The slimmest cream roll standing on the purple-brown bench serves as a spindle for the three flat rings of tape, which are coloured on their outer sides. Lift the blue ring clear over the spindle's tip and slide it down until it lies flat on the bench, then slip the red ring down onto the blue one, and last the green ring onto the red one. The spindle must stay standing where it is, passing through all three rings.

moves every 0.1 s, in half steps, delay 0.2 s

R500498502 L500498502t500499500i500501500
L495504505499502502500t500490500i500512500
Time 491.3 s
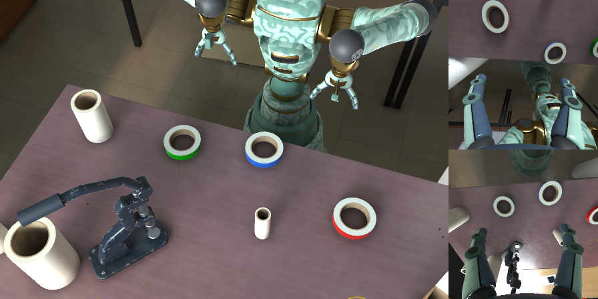C557 R483719462499600500594500466083t500451596i500549597e451693514 L551719426500600500406500534083t500550596i500451597e598694464

L488514509495504503500t500488500e508514490
L477528516488508509500t500489500i500511500e518528481
L466544521483512515500t500492499i500510499e524534482
L460556522478516518500t500494500i500511500
L458560523476516520500t500495500i500511500
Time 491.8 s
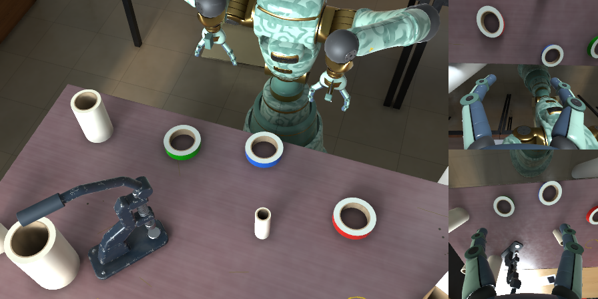C557 R483719462499600500594501466083t500450596i500549597e452693514 L546725428493599492408497540061t500536597i500464597e602698462

L461562524476516520500t500495500i500505500
L465566523476518520500t500494500i500505500
L468570520476518520500t500493500
L469570518476518520500t500498500i500510498
L471570518476518520500t500484497i500528490e507526488
